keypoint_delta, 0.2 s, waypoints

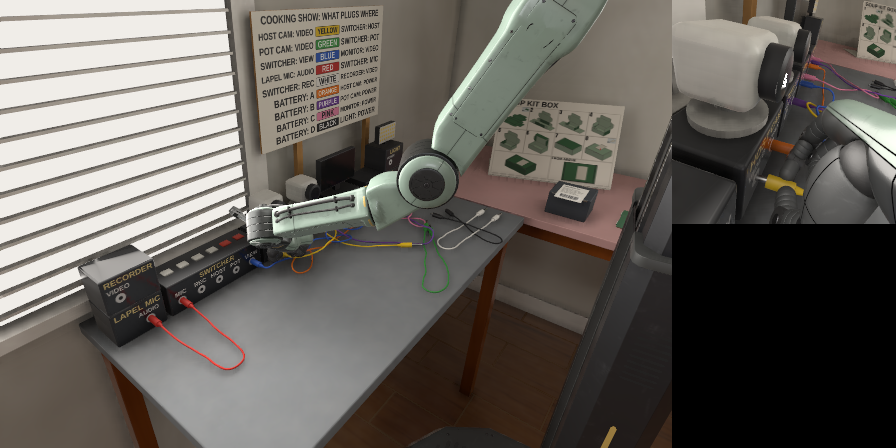R -136 611 940, -26 90 35, 65 -10 75, 0, tips 19 43 129, 25 67 132, 8 55 75, -14 52 67. Base. Camera 635, 0 48 88, 100 -1 0

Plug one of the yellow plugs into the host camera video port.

R490499509500500499500500499t506524486i505476484m500500500r500500499 B500500500
